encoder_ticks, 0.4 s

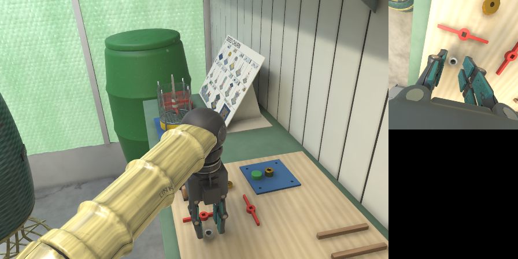R joints 112 75 73 118 -83 -91 -42, 612 -423 51, 0 0 -100, 99 -10 0, 35. Torso joints 527. Base. Camera 445 -900 555, 26 84 -47, 94 -33 -6
3323,2904,2880,3386,1103,1012,1566,35,527,0,0,2048

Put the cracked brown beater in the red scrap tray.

3353,2827,2921,3384,1165,975,1642,35,527,0,0,2048
